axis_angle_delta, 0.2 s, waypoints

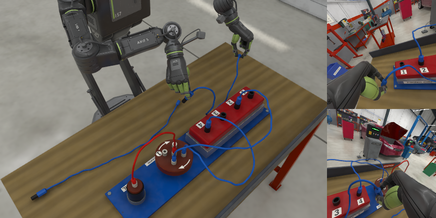R 603 -109 254, 35 11 -93, 66 -73 17, 6, tips 15 32 124, 16 61 125, 6 45 63, -10 43 56, -22 41 51. L 561 248 218, 14 -15 -98, -90 -42 -7, 3, tips 16 -34 124, 16 -59 125, 6 -45 63, -10 -43 55, -22 -42 50. Base. Camera 1080 -660 1004, -49 44 -76, 67 75 0

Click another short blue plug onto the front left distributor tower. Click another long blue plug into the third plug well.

right position: 3.3 3.7 0.0; rotation: 0.72 -0.58 -0.39 10.2; gripper: 0.0; thumb: 0.3 2.2 -0.8; index: 0.4 -2.2 -0.9; middle: 0.0 0.0 0.1; ring: 0.0 0.0 0.0; little: 0.0 0.0 0.0
left position: 0.8 -2.1 3.0; rotation: -0.52 -0.48 0.71 9.2; gripper: 0.1; thumb: 0.1 -1.3 -0.4; index: 0.3 1.3 -0.5; middle: 0.0 0.0 0.0; ring: 0.0 0.0 0.0; little: 0.0 0.0 0.0
base: 0.0 0.0 0.0
